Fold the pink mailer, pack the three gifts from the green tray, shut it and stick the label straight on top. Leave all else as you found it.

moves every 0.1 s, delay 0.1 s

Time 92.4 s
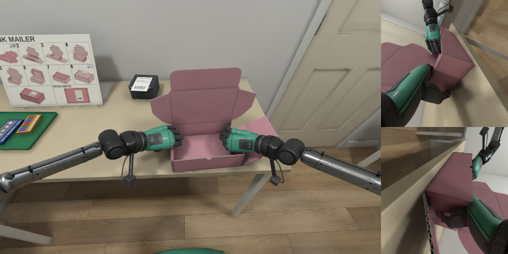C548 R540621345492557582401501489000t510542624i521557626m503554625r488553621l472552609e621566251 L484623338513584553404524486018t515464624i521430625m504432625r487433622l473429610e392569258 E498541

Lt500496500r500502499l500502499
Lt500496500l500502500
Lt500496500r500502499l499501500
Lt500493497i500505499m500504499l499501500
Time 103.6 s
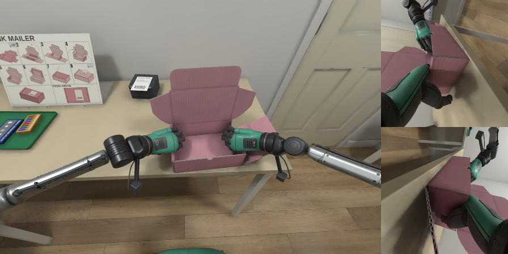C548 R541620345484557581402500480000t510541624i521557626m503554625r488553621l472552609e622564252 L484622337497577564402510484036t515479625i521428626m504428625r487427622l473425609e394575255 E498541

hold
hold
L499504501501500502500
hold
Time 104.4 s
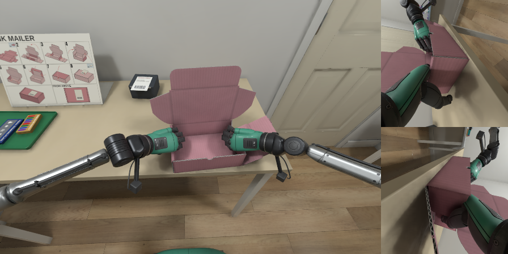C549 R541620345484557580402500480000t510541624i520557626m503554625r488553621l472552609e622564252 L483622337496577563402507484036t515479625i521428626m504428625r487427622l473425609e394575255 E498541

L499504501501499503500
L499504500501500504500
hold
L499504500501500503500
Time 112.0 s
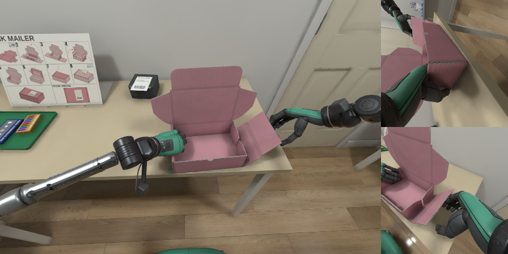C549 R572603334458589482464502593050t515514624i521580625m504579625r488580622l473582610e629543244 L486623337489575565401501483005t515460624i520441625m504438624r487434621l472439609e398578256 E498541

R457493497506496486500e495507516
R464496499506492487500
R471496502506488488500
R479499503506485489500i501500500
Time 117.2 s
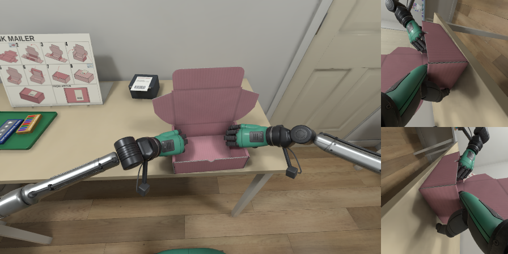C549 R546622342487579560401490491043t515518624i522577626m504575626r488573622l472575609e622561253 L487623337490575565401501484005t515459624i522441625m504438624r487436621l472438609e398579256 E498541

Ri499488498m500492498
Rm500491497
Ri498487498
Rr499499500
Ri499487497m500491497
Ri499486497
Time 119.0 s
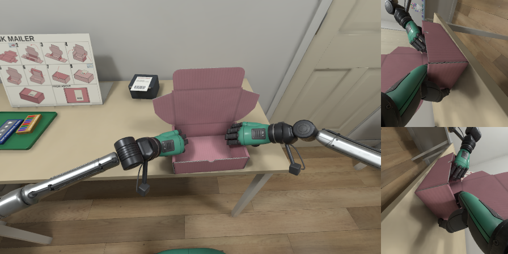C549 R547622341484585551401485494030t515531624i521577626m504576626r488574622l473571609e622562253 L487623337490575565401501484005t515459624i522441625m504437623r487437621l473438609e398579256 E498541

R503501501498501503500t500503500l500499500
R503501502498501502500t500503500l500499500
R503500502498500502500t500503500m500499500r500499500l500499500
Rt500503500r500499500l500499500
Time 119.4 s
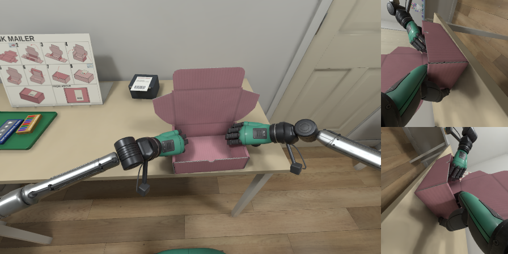C549 R547622341480585548402481494026t515535624i521577626m504577625r487575622l473572609e621562253 L487623337490575565401501484005t515459624i522441625m504437623r487437621l473438609e398579256 E498541

Rt500503500m500499500l500499500
Rt500503500m500499500r500499500l499500500
Rt500503500
Rt500504498i500495499m500497499
R502500501t501515493i499488498m500494498r500497499l500499500
Rt503525487i499482496m500490497r500495499l500498500
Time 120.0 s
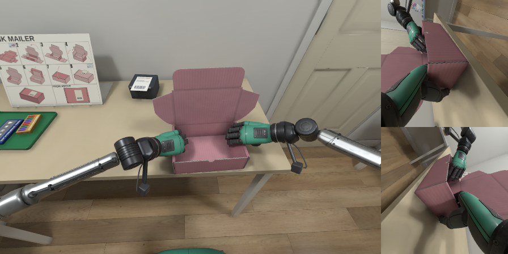C549 R547622341479585548402480493023t515539624i521577626m504577626r487576622l473574609e621563253 L487623337490575565401501484005t515459624i522441625m504437623r487437621l473438609e398579256 E498541

Rt504527486i499481496m500490497r500494499l500497500
Rt504526487
hold
hold
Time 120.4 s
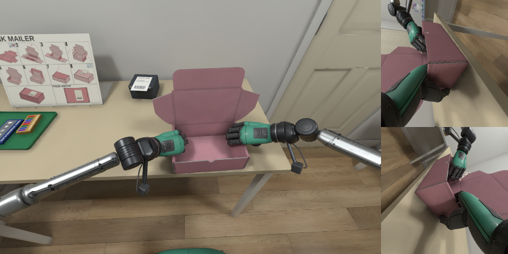C549 R547622341479585548402480493020t515541623i521576625m504576625r487575622l473574609e621563253 L487623337490575565401501484005t515459624i522441625m504437623r487437621l473438609e398579256 E498541

R499500501499501499500
R496501500498501498500
R496502500497501498500
R496504500496500498500
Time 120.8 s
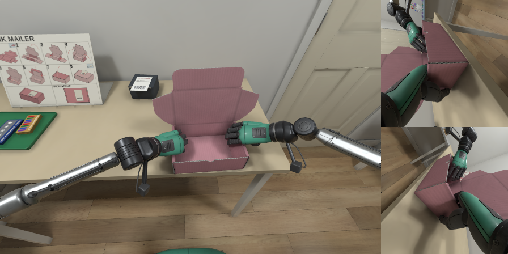C548 R546622341481586547402482494019t515540623i521575625m504575625r487574622l473573609e621563254 L486623337490575565401501484005t515459624i522441625m504437623r487437621l473438609e398579256 E498541

R497506500496500497500
R497508500496500497500
R499508500496500500500
R502507500497500502500m501493499
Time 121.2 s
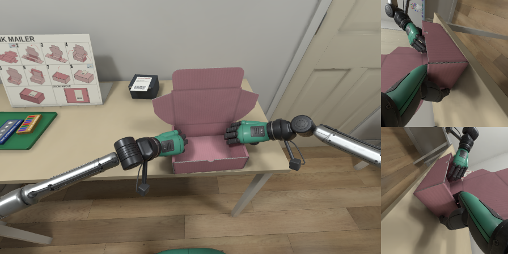C548 R546622341483588544401484494019t515540623i520574625m504574624r487574621l473572609e620563256 L486624337490575565401501484005t515459624i522441625m504437623r487437621l473438609e398579257 E498541

R504507501498500503500
R505507501498500503500
R505506501
R506506501499501501500
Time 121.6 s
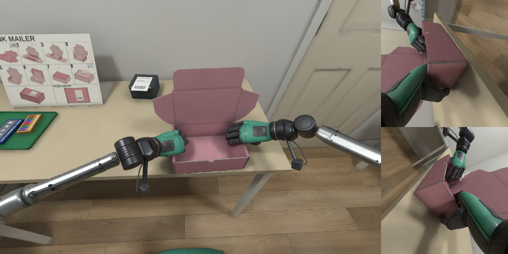C548 R547622341478588543402479493019t514541623i520575625m504576625r487575622l473574609e620564255 L487623337490575565401501484005t515459624i522441625m504437623r487437621l473438609e398579257 E498541

R506506501499501501500
R507505501499501501500
R507505501498501501500t505524488m500490498
R508505501498501502500
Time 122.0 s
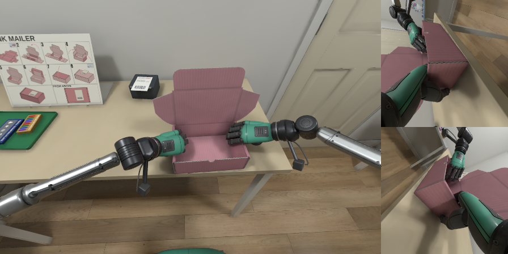C548 R548622341476587543403477493018t514543623i520576625m504576625r487576622l473575609e620564255 L487623337490575565401501484005t515459624i522441625m504437623r487437621l473438609e398579257 E498541

R508504501
R509504501499502501500
Rt505521490l500496500
hold
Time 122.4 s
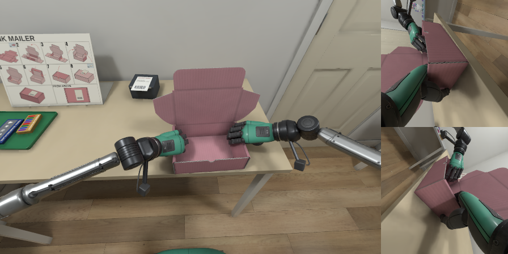C549 R548622341474587542404475492017t515544622i521576625m504576625r487577622l473576609e620564254 L487623337490575565401501484005t515459624i522440625m504437623r487437621l473438609e398579257 E498541

hold
hold
hold
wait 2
R507502502
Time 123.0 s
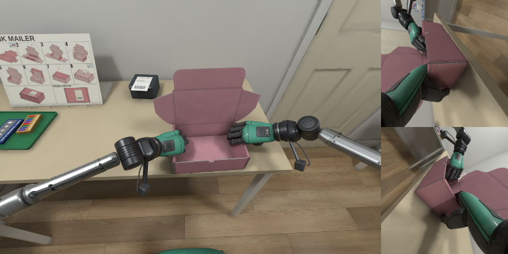C548 R548622341474587542404475493017t515544622i521576625m504577625r487577622l473577609e621564254 L487623337490575565401501484005t515459624i522440625m504437623r487437621l473438609e398579257 E498541

R507501501
R507499501
R507498501t504519491r501493498
R507498502
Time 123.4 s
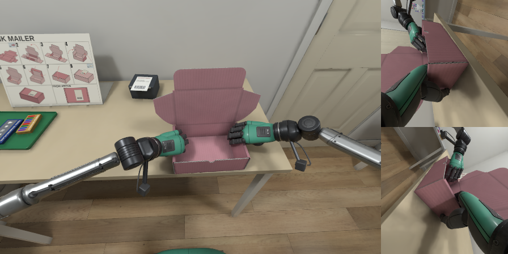C549 R548622340474587542403475493016t516545622i521575625m504576625r487576622l473577609e621564254 L487623337490575565401501484005t515459624i522440625m504437623r487437621l473438609e398579256 E498541

Rl499495500
R507498503i500483496r500494499
Rt503518491
R508498503m500491498l499495500
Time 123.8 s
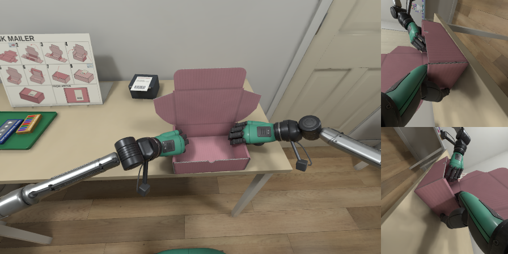C549 R549621340474587542403475493014t516545622i521574625m504575625r488576621l473576609e621564254 L487623337490575566401501484005t515459624i522440626m504437623r487436621l473438609e398579256 E498541

hold
R508498503
R508498503t502517492
R508498503
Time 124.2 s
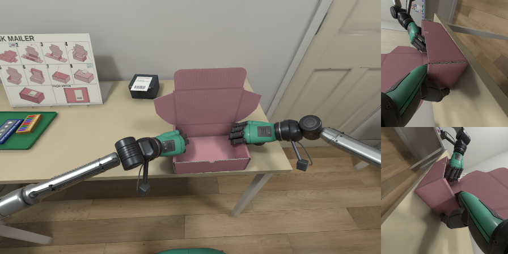C549 R549621340475587542403475493013t516546622i522573625m504575625r488576621l473576609e621564253 L488623337490575566401501484005t515458624i522440626m504437623r487436621l473437609e398579256 E498541

R508498503
R508498503 Lr501502500l499504499
Rt503522488r500497500l499497500
hold
Rr500496500l499497500
hold
Rr500495499
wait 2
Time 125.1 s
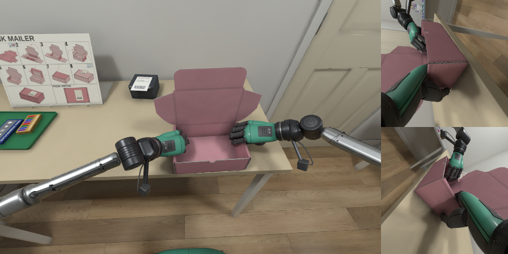C549 R549621340475587542403476493012t516547622i522573625m504575625r488576621l474578609e621563253 L488623336490575566401501484005t516458624i522440626m504437623r488436621l472437609e399579257 E498541

R508498502502502501500
R508498501504503501500
R509498501506503501500 Lt502482492i498513496l500502500
R509498501506503501500
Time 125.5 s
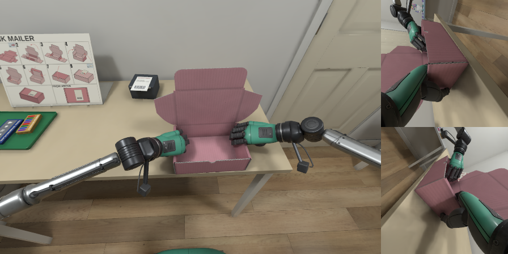C549 R550621340475586544403476493012t516547622i522573625m504575625r488576621l473577609e622563252 L488623336490575566401501484005t515458624i522440626m504436623r488436621l472437609e399579256 E498541

R509498502507504501500
R509498502507504501500 L492507502
hold
hold
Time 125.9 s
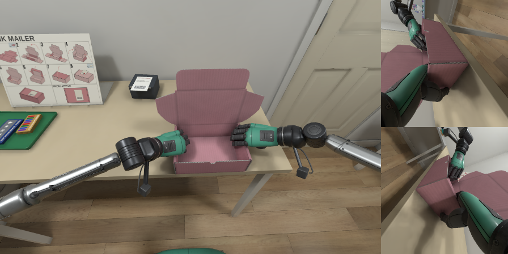C549 R550621339477583550403476495012t517547621i522574625m504575625r488576621l473577609e623562250 L488623336491575566401501484005t515457623i521438626m504435624r488435622l472435610e399579257 E498541

R508498505
Re502497497
hold
hold
R508498505504501502500
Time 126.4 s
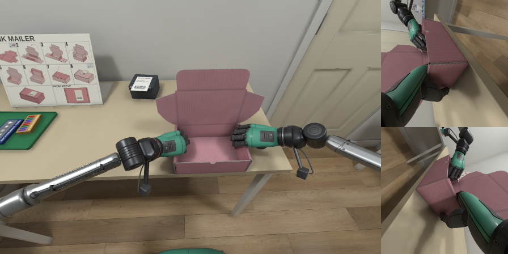C548 R551622339477584550403476495012t517547621i522574625m504575625r488576622l473577609e623561250 L488623336491575566401501484005t515457623i521438626m504435624r488435622l472435610e399579257 E498541

hold
hold
hold
R506498504501501498500t501515492i499487497m500493498r500497500l499498500 L492508502t504476488i499519493m501505499r500504499
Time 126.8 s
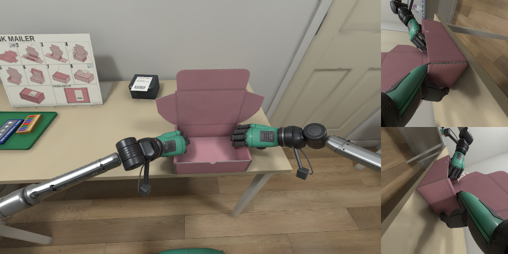C548 R551621339477583550403476495012t517547621i522574625m504575625r488576622l473577609e623561250 L488623336491575566401501484005t515457623i521438626m504435624r488435622l472435610e399579257 E498541

R503498503499501495500t500511494i499489497m500494498 L493508502t504474487i499520492
R501498502499501493500t500508496i499490498m500495499 Lt504474486i498521492
R499498501498501492500t500506497i499491499l500498500 L494507501i498520492m500505498
R498499500497501491500 L495507501r500504499
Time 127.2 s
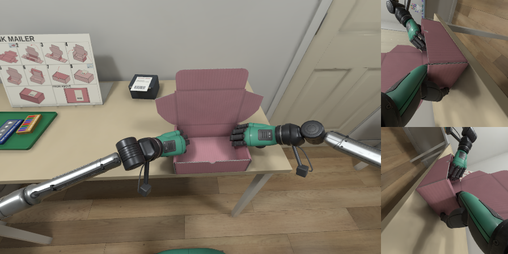C548 R550622339483586548402483495012t517548621i522574625m504575625r488576622l473577609e623560251 L488623337490575566401501484004t515456623i522438626m505436624r488435622l472435610e399579257 E498541

R497500499496501491500l500498500 L496507501
R496500499495501491500m500496499 L497507501
R495501498495501491500t501508497i500493499m500497500
R494501498495501491500m500499500r500498500l500499500 L498506501
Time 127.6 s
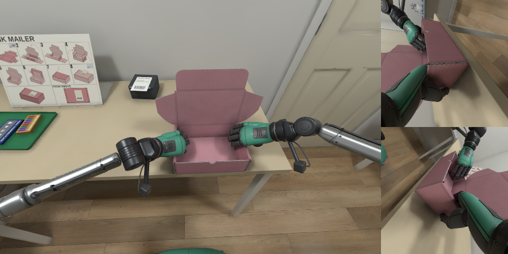C548 R550621339493589545400494497013t516546622i521573625m504574625r488574622l473575609e622559255 L488624337490575566401501484004t515457623i522439626m504436624r488435622l472436610e399579257 E498541

R494502497495501491500t502508497i500496499
R493502497494500491500t502507497i500497499m500501500l500499500 L498506501
R492502497494500491500t503506498i500498500m500499500r500499500
R494502497496500494500r500499500 Lt505472485i498518493m500503499
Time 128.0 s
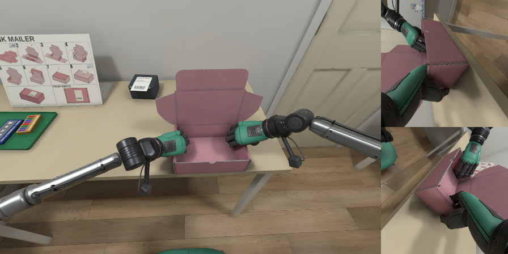C548 R549622338507592539400508499015t514542623i521572625m504573625r488572622l473574609e620559259 L488624337490575566401501484004t515457623i522440626m504437623r488436622l472436610e399579257 E498541

Rt505513495i500498500r500498500l500499500
Rt507524489i500493499m500496499r500497499l500498500
Rt508531483i500489497m500494498r500496499
R496501499m500495498l500498500 L498506501
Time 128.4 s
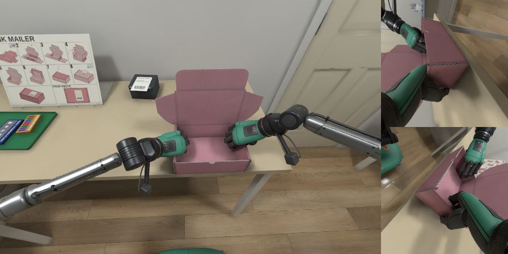C548 R549622337512593536401513499015t514542623i521571625m504571625r488570621l473573609e619560261 L488624337490575566401501484004t515457623i521440626m504437623r488436622l472436610e399579257 E498541

Rt507529484i499488497
Rt507528485r500498500l500498500
Ri499491498r500498500
R495500500500499502500t507525486r500498500l500498500
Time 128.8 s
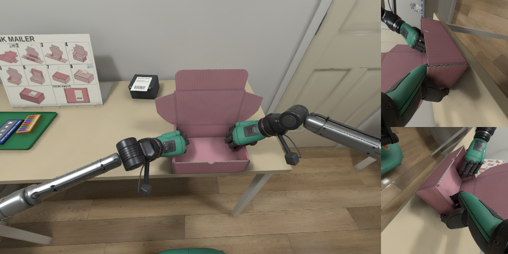C548 R549622337512593536401514499008t514545622i521568624m504569624r488568621l473571609e619560261 L488624337489575566401500484004t514458623i521440625m504437623r488436621l472436610e399579257 E498541

R496499500500499504500i500492498r500497500
R497499500500500505500m500498500
R497500500500500505500t507524486i500492498m500497499l500499500 Li499516494m500502500
R497500500499500505500r500496499
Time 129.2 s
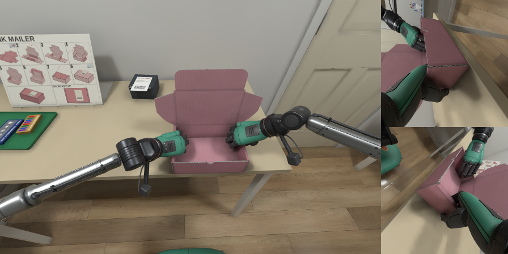C548 R549622337509593536401510498005t515548621i521567624m504568624r488567621l473569609e620560260 L487624337489574566401500483004t514458623i521441625m504437623r488436621l472437610e399579257 E498541

R498500500499500506500
R498499500500500506500
R499499500500500505500t507524487
R499499500500500505500
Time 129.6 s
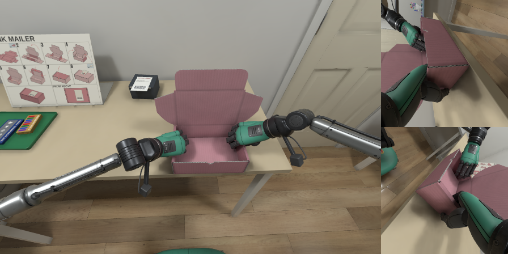C548 R549622337502593536400503498004t516548621i521567624m504568624r488568621l473568609e621560258 L487624337489574566401500483004t514458623i521441625m504437624r488436621l472437610e399579257 E498541

R499500500500500505500t507523487m500496499 Lt506470484i499515494
hold
R498499501r500494498
hold
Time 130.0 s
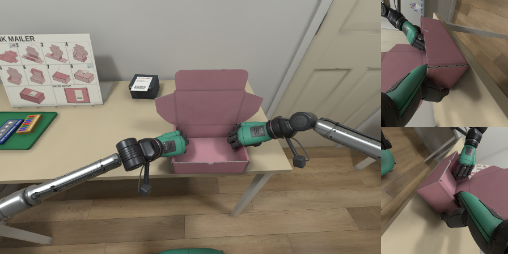C548 R550622337497593536400498497004t516549621i521568625m504569624r488568622l473569609e621560257 L488624337489574566401500484004t514458623i522441625m504437624r488436621l472437610e399579257 E498541

hold
R498499501500501501500l499499500
Rt508522487
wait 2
R497500500505501501500
R497500500510502502500
R496501499513502503500
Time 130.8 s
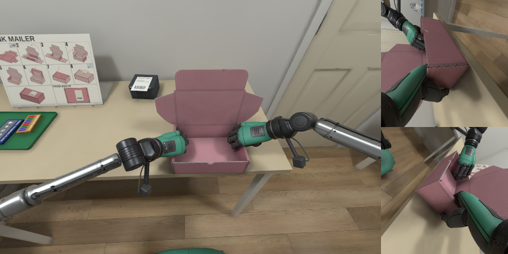C548 R550622337497593538400498498004t516549621i521568625m504569624r487568622l472569609e621559256 L488624337489574566401500484004t514458623i522441625m504437624r488436621l472437610e399579257 E498541

R496502500513502503500
R495502500513501502500
R495503500513501502500l501499500
R494504500514502502500i499493498
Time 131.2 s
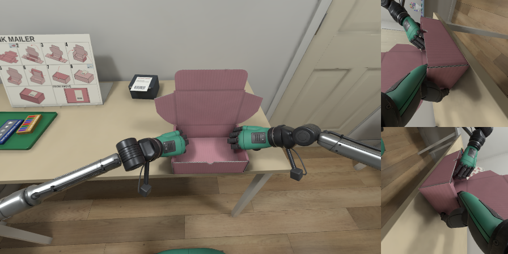C548 R549623337496585553400496499004t517549621i521567624m504569624r487569622l472570609e624558252 L487624337489574566401500483004t514458623i522441625m504437624r488436621l472437610e399580257 E498541

R494505499513502502500
R494506499509500502500t500522488i499489497r501496499l500498500
hold
Rr500496499l500499500
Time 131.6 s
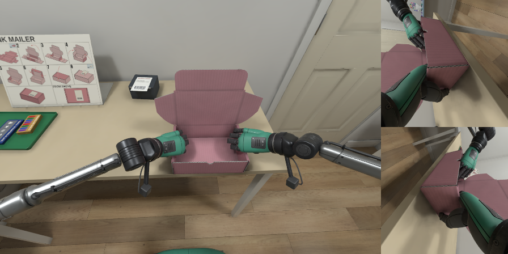C548 R549622338496577564400495501005t520546622i521565624m504567624r487568621l473569609e625557250 L487624337489574566401500483004t514458623i522441625m504437624r488436621l472437610e399580257 E498541

Lt507469483i499514495
R496507500504499501500t500522489i500493498m500499500l500501500
R496508500t499518491i500495498m501500500r500498499
R496509500504499500500t499516493i500497499m500501500
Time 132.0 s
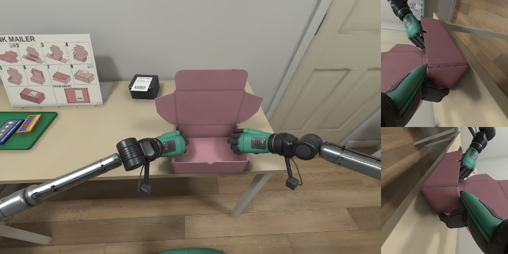C548 R549622338497576565400495501005t519545622i521564624m504567624r487567621l473569609e625557249 L487624337489574566401500483004t514458623i522441625m504437624r488436621l472436610e399580257 E498541

R496510500505499499500t499514494i500498499
R496510499t499512495i500499500m500501500l500499500
R496511499505499500500r500499500
R496512499505499499500t499511496i500499500m500501501
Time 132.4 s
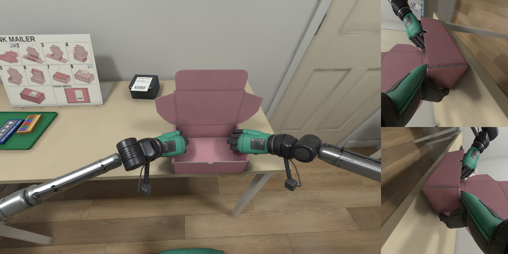C548 R549622338498575566400497501006t518545622i521565624m504568624r487567621l473569609e625557249 L487624337489574566401500483004t514458623i522440625m504437624r488436621l472436610e399580257 E498541

Rt499511496
Rt499511496m500501500l500501500
hold
R499511501i500501500
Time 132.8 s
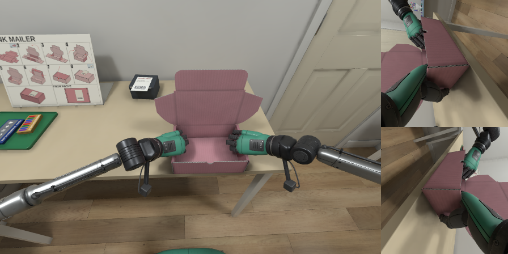C548 R548622338499575567400497501009t516543623i521564624m504569624r487566621l473569609e625558249 L487624337489574566401500483004t514458623i522441625m504437624r488436621l472437610e399580257 E498541

Rt501511496
hold
E502500
E519501
E549502
E583503
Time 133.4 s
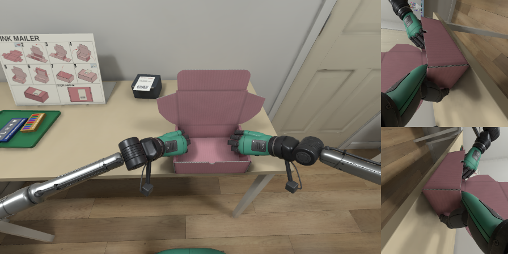C548 R552622336501574567400497505009t516543623i521565624m504569624r487566621l473570609e626558245 L491624338491574566401500486004t514458623i522441625m504437624r488436621l472437610e400580260 E500541

E606504
E610505
E592504
L502506500 E559503
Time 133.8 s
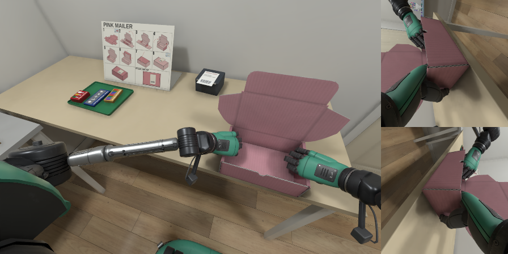C549 R590622309527574561410497543009t516543623i521565624m504569624r487566621l473570609e622558196 L535624334518574565404500526004t514458623i522441625m504437624r488436621l472437610e421580298 E523542

hold
hold
hold
hold
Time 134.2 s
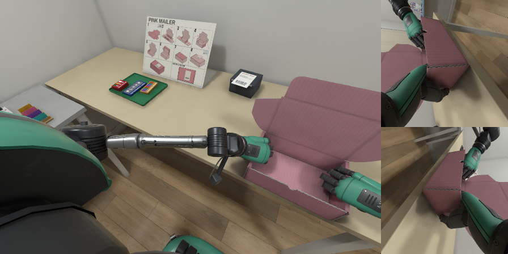C549 R601623295536574556417497556009t516543623i521565624m504569624r487566621l473570609e616558179 L550624328527574561408500540004t514458623i522441625m504437624r488436621l472437610e432580310 E532542

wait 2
R500508501502499498500t501514494i500499499l500499500 L501504500t507470484i498513496r500502500
R499504500501499499500t502517493i500497499m500499500 L501503500t507472485i498511496m500501499
R499501500501499499500 L501501501500500500500t507474486
R498499502501499499500t502517493i500497500m500498500r501498500 L500500502t507475488i500510497
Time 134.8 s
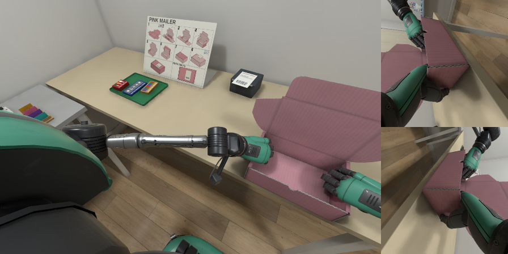C549 R601622294536576555417498556007t515544623i521564623m504569624r487567621l473569609e616558178 L549624327527574561409500541005t514458623i521440626m504437624r488436622l472437610e431579310 E532542

R497498509i500496500l500499500e501502507 L500500509t506476488m500501500
R496499518i500495499 L499500517m500501500
R496499523t501517493m500499500r500497499l500499500 L498500522500499499500t505477489i499510497m500501500
R496500523i499494499m500498500l500499500 L498501523
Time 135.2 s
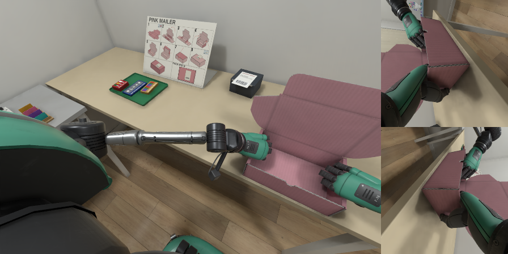C549 R600622298536575555417499556006t516545623i521564624m504567624r488566622l473568609e616559181 L549624332527574561409500541005t515458623i522440626m504437624r488436622l472437610e431578310 E532542

R496499523 L498500522i499509497
R497500522t501518492i499494498l500499500 L498500521500499500500
R497500515i500494498 L499500514
hold
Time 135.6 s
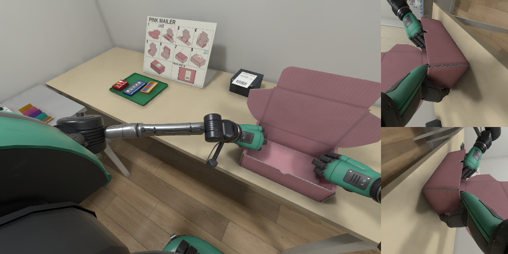C549 R600622306536575555417499556005t516545623i520564624m504566624r488566621l473567609e615565188 L548623339527574562408500540005t515458623i522440626m504437624r488436622l472437610e431575312 E532542

hold
hold
R499499502499499501500t501509496i500497499r500499500 L501500500498502501500t502488496i500505499m500501500r500501500l500501500
R498499503496498502500t501500500i499500500m500499500r500499500 L502498500495505502500t501500500i500501500m500501500r500501500l500499500
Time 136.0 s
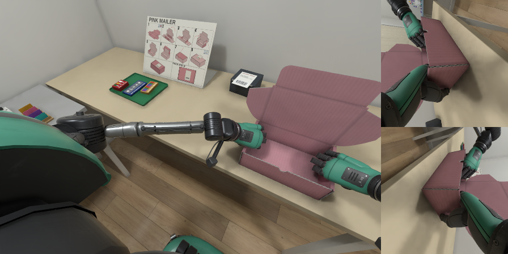C549 R599622307536575555417499556005t516545623i521564624m504566624r488566621l473567609e615565189 L548623341526574562408500540005t515458623i522440626m504437624r488436622l472437610e431575313 E532542

R498499504495498502500t500499500i500501500m500501500r500501500l500501500 L502496501494506502500t500501500i500499500m500499500r500499500
R498498503495499502500t500499500i500502500m500503500r500502500l500502500 L502496500494506502500t500501499i500498500m500497500r500497500l500498500
R498499502t500499499i500503500r500503500l500503500 L501497499496504501500t500500499i500497500m500496500r500496500l500497500
R499499501i500501500m500501500r500501500l500501500 Lt500500499i500497500m500496500r500496500l500497500
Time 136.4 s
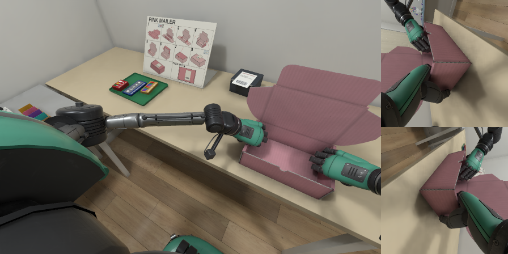C549 R599622308533580550416501554011t515540624i521566624m504568624r488568621l473568609e615565192 L548622341529580553412500547012t515463624i522438626m504435624r488435622l473435610e432570316 E532542

R499500500500500500500t500502499i500499500m500498500r500499500l500499500 L500499500i500497500m500499500r500499500l500497500
R500499500i500497500m500497500r500497500l500497500 Lm500501500r500501500
Rt500503499i500496500m500496500r500496500l500498500 Lm500503500r500503500
Rt500503499i500495500m500496500 Lt500498499m500504500
